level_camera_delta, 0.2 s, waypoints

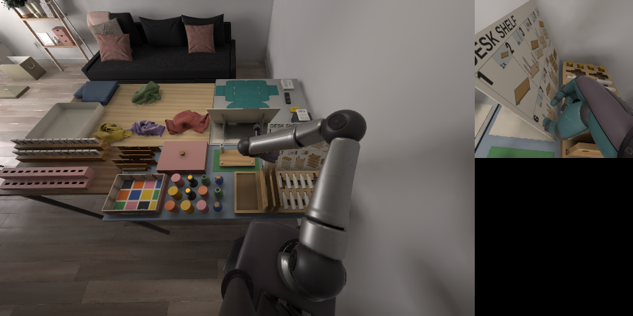R 181 712 481, 14 88 45, 97 -4 -22, 14, tips 15 26 124, 16 67 125, 7 43 74, -10 40 66, -21 39 60. Camera 868, 0 85 53, 100 0 0

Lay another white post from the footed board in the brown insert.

R454505512525504495499t501501500i500499500m500500500r500500500l501500499
